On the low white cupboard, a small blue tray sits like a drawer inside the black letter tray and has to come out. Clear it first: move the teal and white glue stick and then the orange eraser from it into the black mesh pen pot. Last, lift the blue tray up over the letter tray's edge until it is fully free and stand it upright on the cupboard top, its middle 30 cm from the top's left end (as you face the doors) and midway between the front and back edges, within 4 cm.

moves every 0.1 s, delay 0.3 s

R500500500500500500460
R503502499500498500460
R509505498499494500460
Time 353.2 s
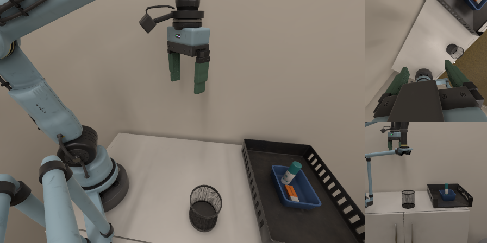C536 R503540346500600500559500419094

R517510496497489500460
R523513495496485500469
R527515494496482500500
R529516493496480500500
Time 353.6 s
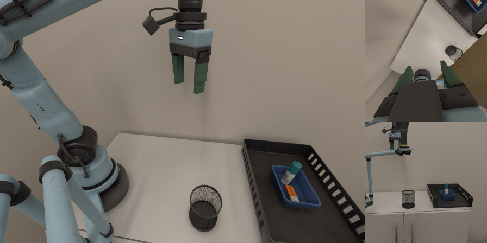C536 R505541345500600499563499422066

R529517493496480500500
R530517493496481499500
R530517493496481499500
R530517493496480499500
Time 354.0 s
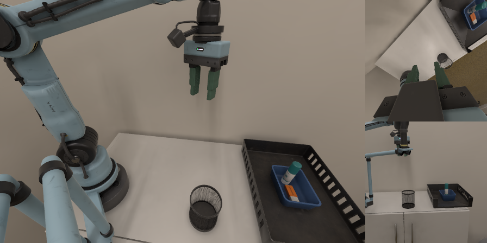C536 R516547343501600494580496440042

R529517494496480500500
R530517493495480500500
R530517493495480500500
R530517493496480499500
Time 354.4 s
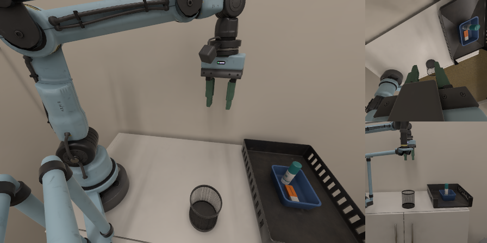C536 R527554340503599489593493463042

R529517493496480499500
R529516493496481499500
R529516493495481500500
R530517494496481500500
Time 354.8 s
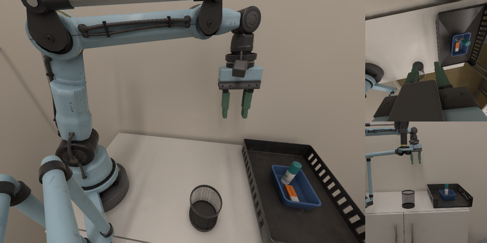C536 R539560337507599485599491490042

R530517494496480500500
R530517493496480499500
R529516493496480499500
R529517493496480499500
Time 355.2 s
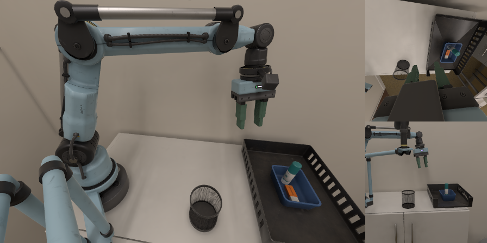C536 R550567335511598481598492516042

R529517493495480500500
R530517494495480500500
R529517494496481500500
R529518493496481499500
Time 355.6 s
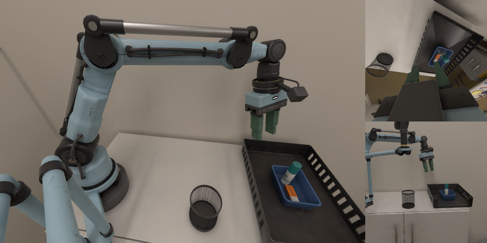C536 R563574331518596480589493545042

R528518493496481499500
R527518494496481499500
R524517495497483500500
R521514495497485500500
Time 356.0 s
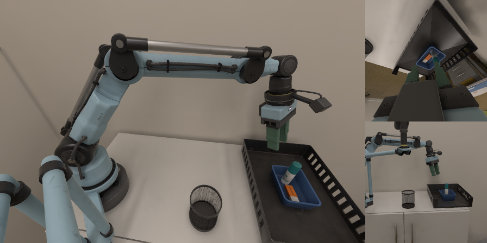C536 R574581329523595479574496567042

R515510496498489500500
R511507498498493499500
R506504499499496499500
R503502500
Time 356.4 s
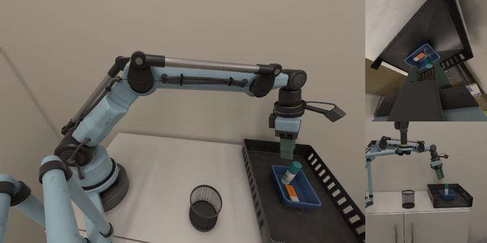C536 R582587327527594481559499581042

R501501500500499500500
hold
hold
R500502499
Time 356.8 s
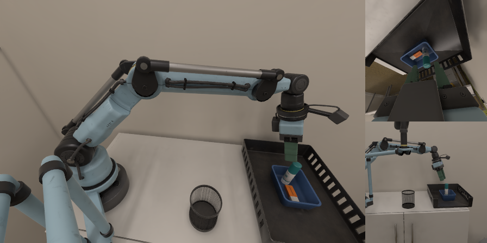C536 R584588327529594481556500583042

R503510498
R506520496
R509527495
R509528494
R507522495
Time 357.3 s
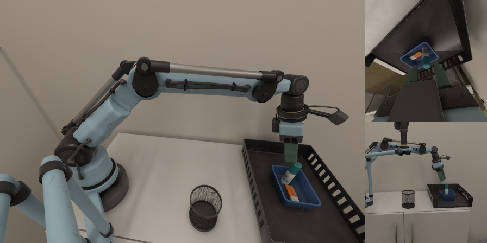C536 R585591326529594481556500583042

R504514497
R502507499
hold
hold
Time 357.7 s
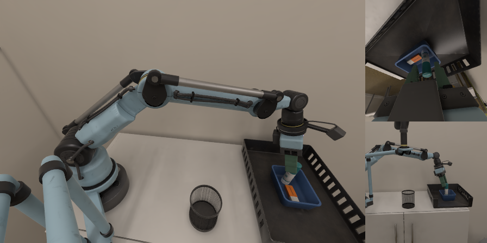C536 R588599324529594481556500583042

hold
R500499500500500500491
hold
hold
hold
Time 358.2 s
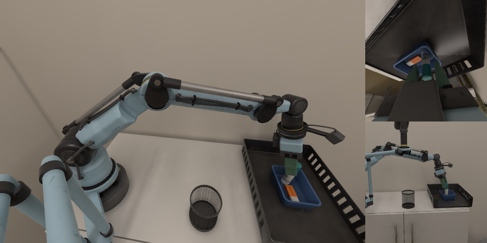C536 R588601324529594481556500583042

hold
R500500500500500500491
hold
R500500500500500500491
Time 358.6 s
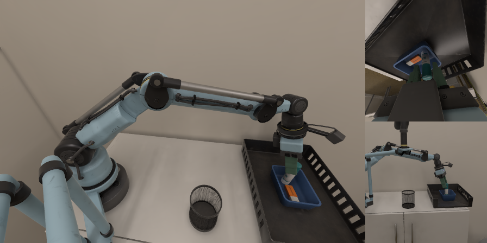C536 R588601324529594481556500583033

hold
R500500500500500500491
R500494500
R500483500
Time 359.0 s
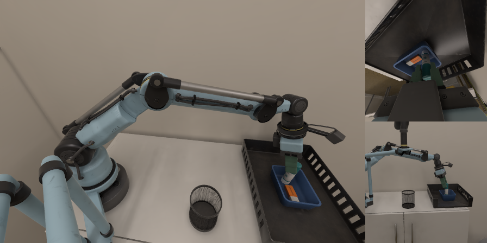C536 R588601324529594481556500583024

R499468500
R497456499
R490454496500501500500
R480461492500503500500
R467472486500505500500
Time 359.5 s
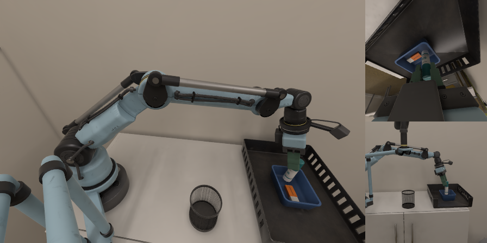C536 R588593324529594481556500583023

R456482481500506500500
R448487478500507500500
R445489478500508501500
R444490478500508501500
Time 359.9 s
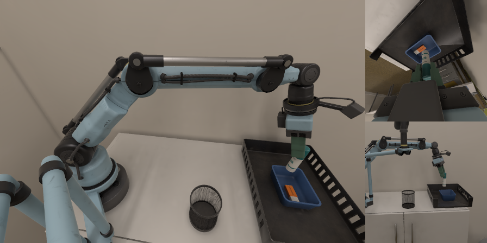C536 R581580321528594480558500581023

R445490477500508501500
R445491477500508501500
R445493477500508501500
R445495477499508500500
